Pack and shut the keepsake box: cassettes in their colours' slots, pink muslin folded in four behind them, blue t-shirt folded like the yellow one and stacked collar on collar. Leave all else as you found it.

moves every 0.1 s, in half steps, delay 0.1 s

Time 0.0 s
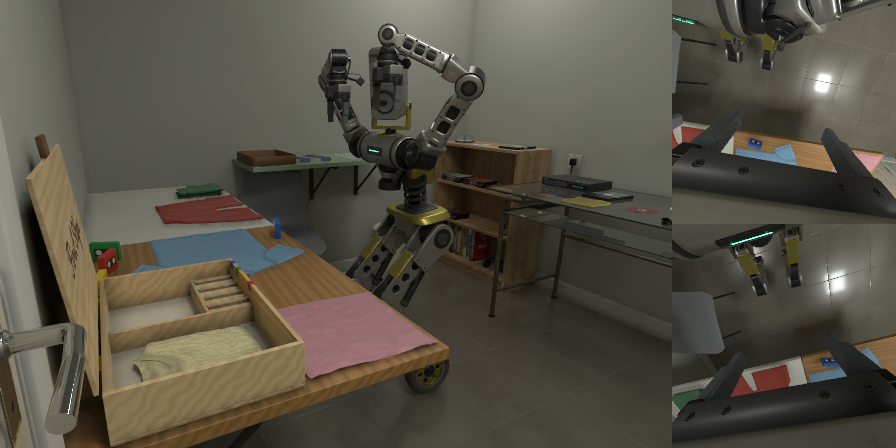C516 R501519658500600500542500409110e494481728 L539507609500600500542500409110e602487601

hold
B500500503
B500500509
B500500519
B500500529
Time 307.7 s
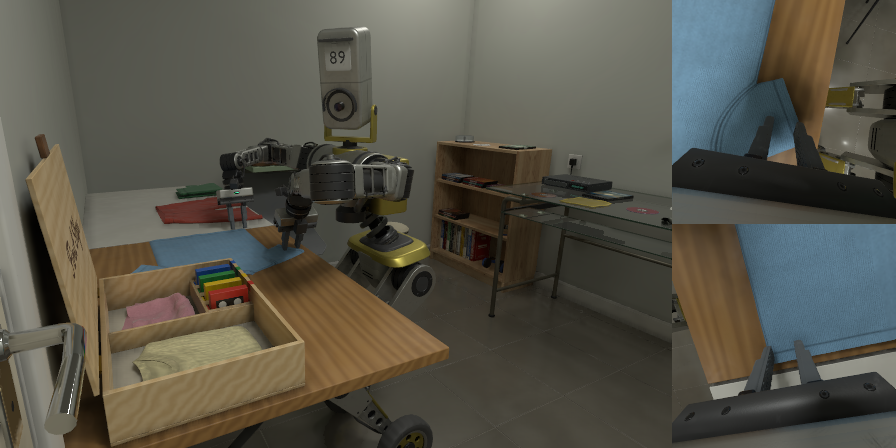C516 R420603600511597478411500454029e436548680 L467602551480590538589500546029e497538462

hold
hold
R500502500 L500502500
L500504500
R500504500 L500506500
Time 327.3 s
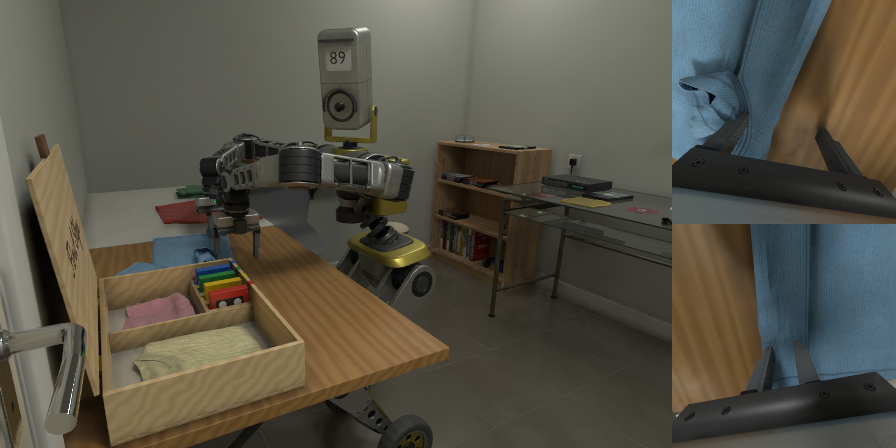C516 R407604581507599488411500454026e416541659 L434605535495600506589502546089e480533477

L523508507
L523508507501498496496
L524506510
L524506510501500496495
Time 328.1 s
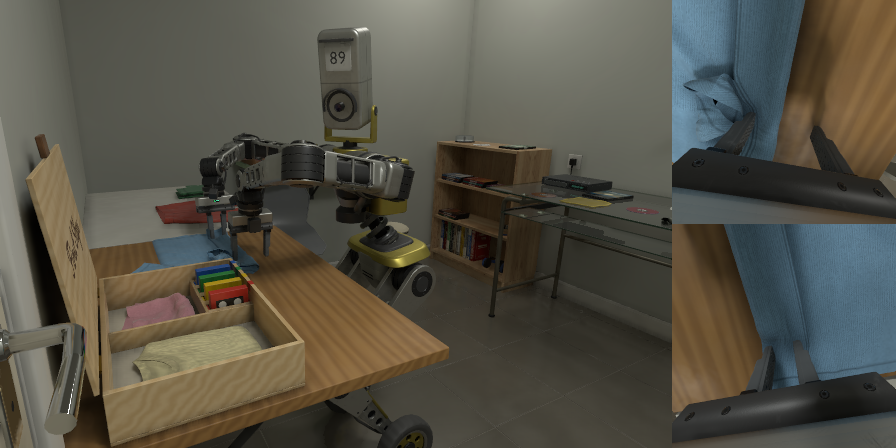C516 R408604581506599487411500454026e416541659 L442605538495600506589501546074e482532476

R515502505 L525506508
R521504507 L523506507501500496496
R525502508 L522506509
R527502509 L522506509501500496496
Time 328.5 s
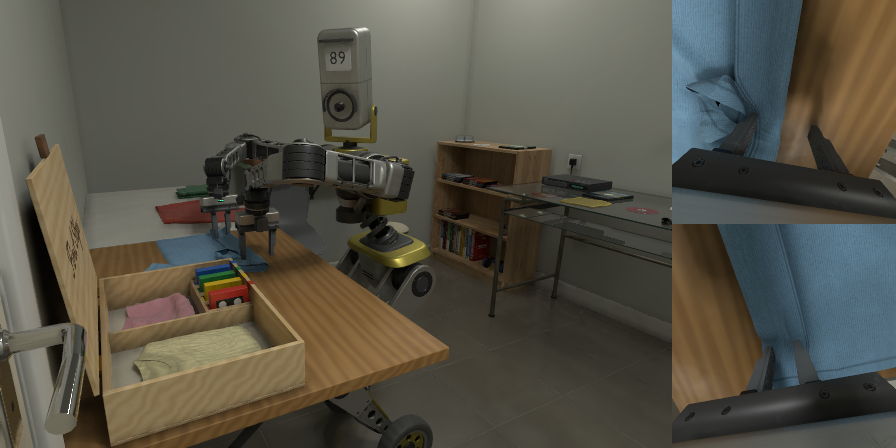C516 R412604583506599487411500454026e417542661 L446605540495600506589501546070e482532475

R527504509 L524506510
R527502507 L525506508501500496497
R523502506 L523506507
R517504506 L519506506501500498497
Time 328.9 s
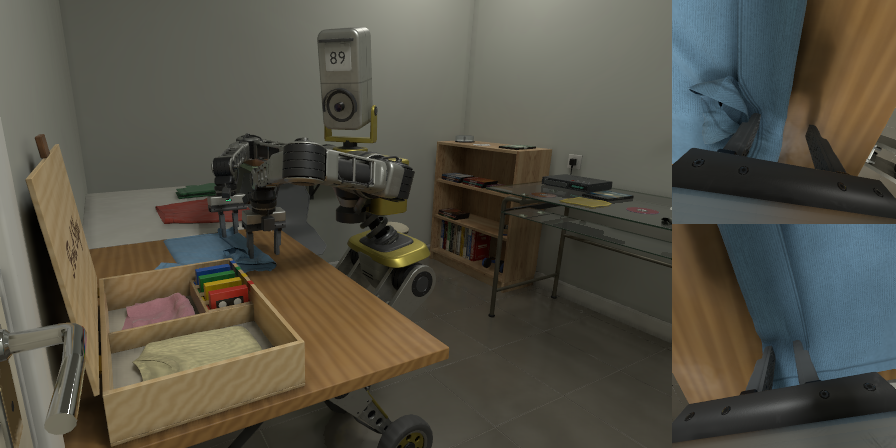C516 R417604584506599487411500454026e419542663 L450605541496600506589501546064e483531475

R511502504 L516506508
R510502503 L515506507
R506504502 L513506504
L511506504
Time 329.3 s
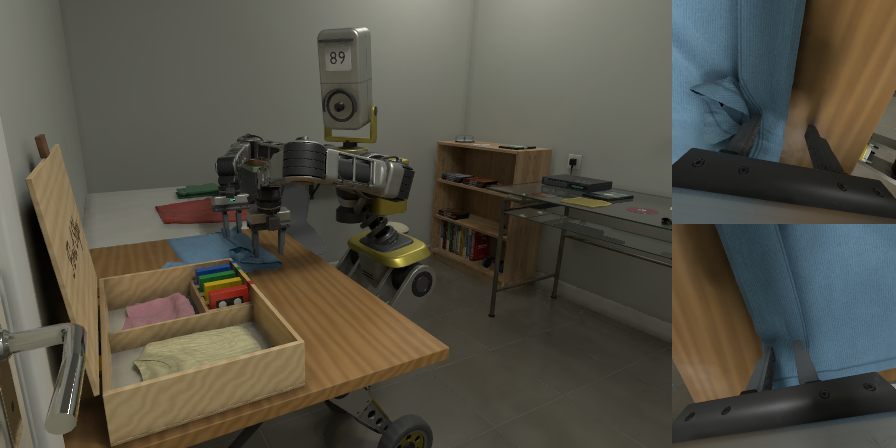C516 R419604585506599487411500453026e419542663 L453605543495600506589502546061e483530476

hold
L504504501
hold
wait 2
L502492501501500498496
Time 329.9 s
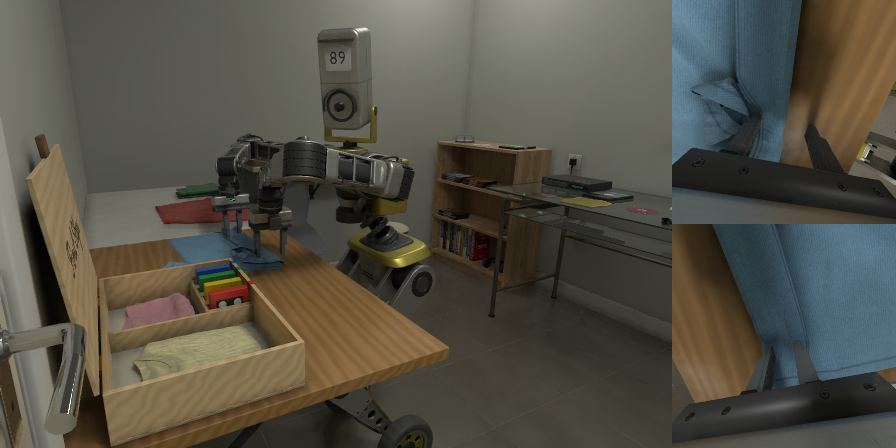C516 R419604585506599487411500453026e419542663 L453605543496600506589501546061e483530476

L502486501501500498487
L500486500500498500500
L497490497499498504488
L493494496496500507500
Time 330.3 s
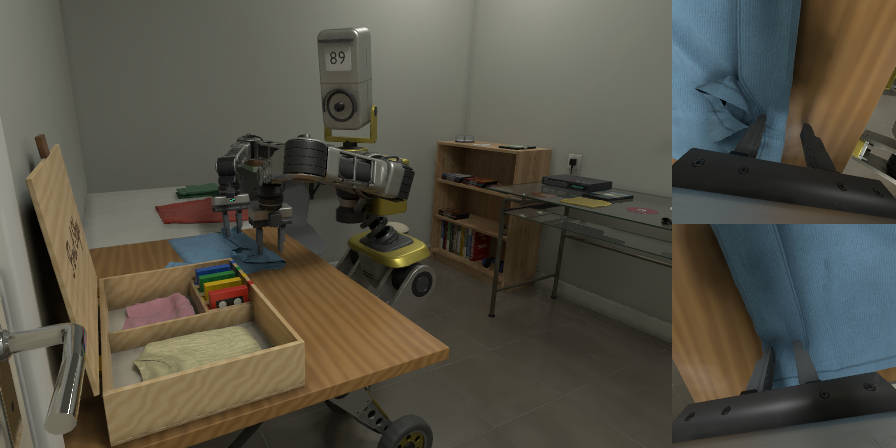C516 R419604585506599487411500453026e419542663 L453602543495600505589502546036e484529475

L489498494495500509488
L485502493494500511500
L484502491494500511494
L484502491495500509500
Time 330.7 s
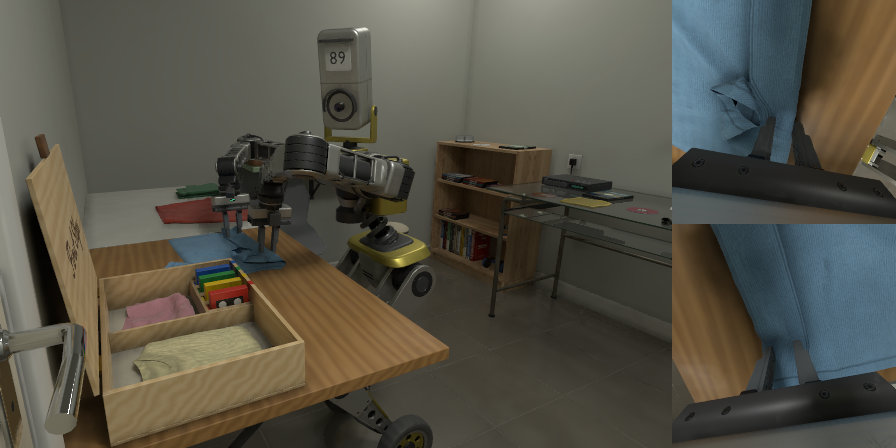C516 R419604585506599487411500453026e419542663 L450602541486599501588512546018e483527476

L488502492496500507500
L493500496
hold
hold
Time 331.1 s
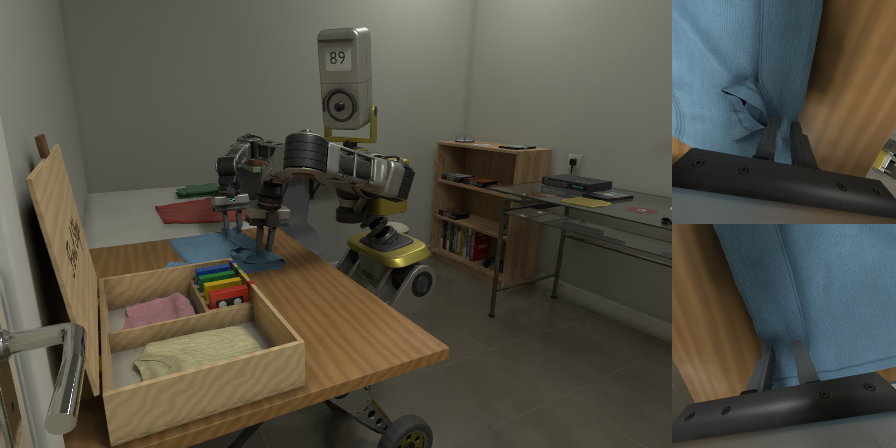C516 R419604585506599487411500453026e419542663 L449602540484599499588514546018e483527476

hold
L500502500
hold
L500504500
hold
L498504499
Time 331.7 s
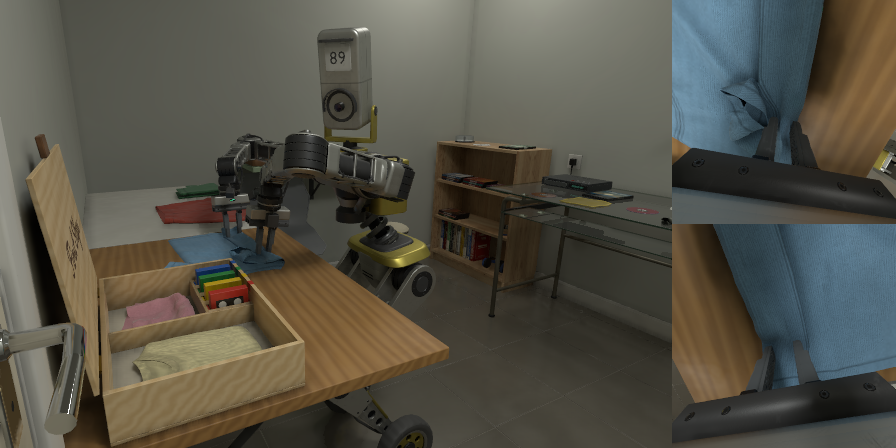C516 R419604585506599487411500453026e419542663 L449603540484599499588514546018e483527476

L498504499
L500504500
L499504502
hold
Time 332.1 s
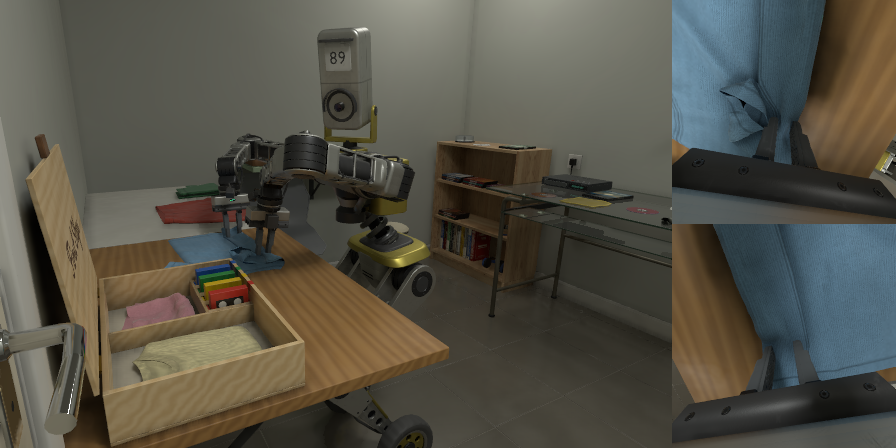C516 R419604585506599487411500453026e419542663 L449603540484599499588514546018e483528476

L500502500
L500502500
L500504500
L498504499
L496502499
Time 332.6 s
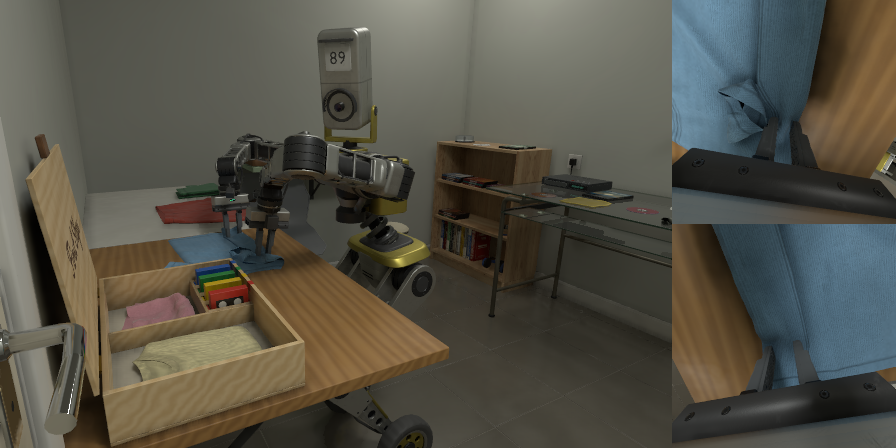C516 R419604585506599487411500453026e419542663 L449604540484599499588514546018e483528476

L495498496501500498504
L495492496
L491494495503500499509
L487500494503500497500
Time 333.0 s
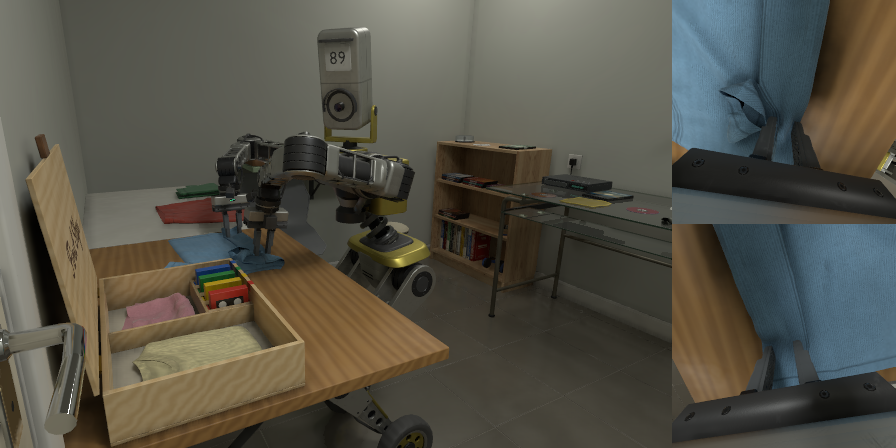C516 R419604585506599487411500453026e419542663 L448603539485599500588513546030e483528476

L487504494501500496511
L489502494501500496500
L489502494501500496511
L489502494
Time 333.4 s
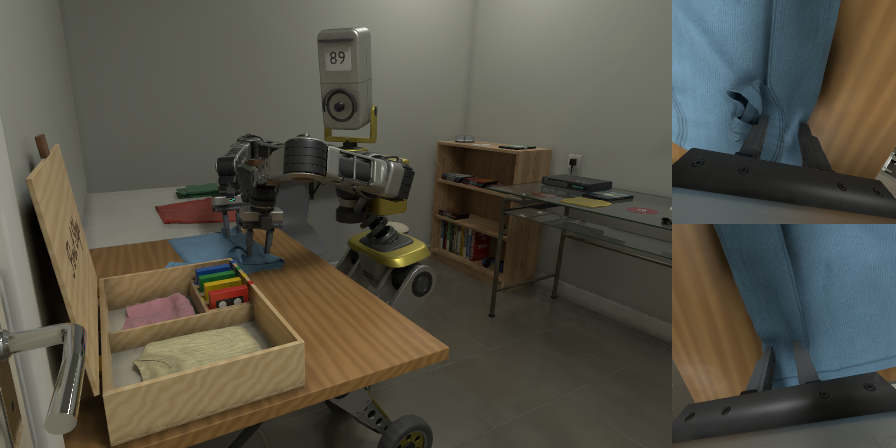C516 R419604585506599487411500453026e419542663 L445604538488599502588510546052e483530475

L489502494501500498511
L489504494503500497500
L487504494503500497511
L487502494501500496500
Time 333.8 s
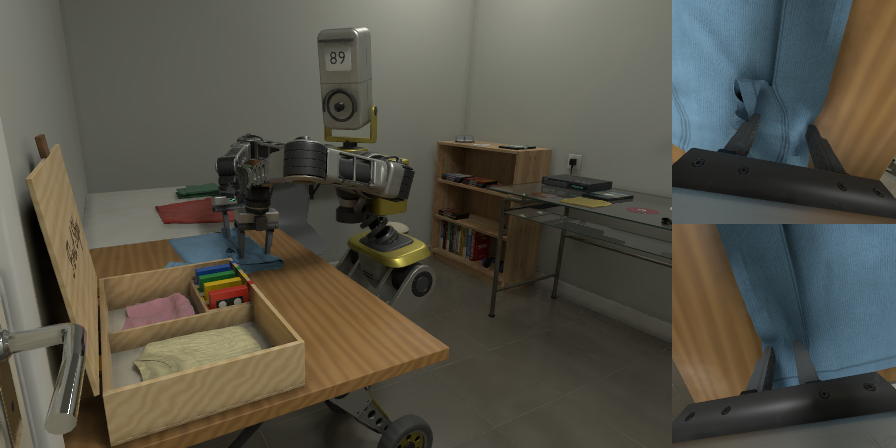C516 R419604585506599488411500453026e419542663 L442604536490599503588507546074e483531475

L487502494501500498511
L489502496
L489502494500500500511
L491502495
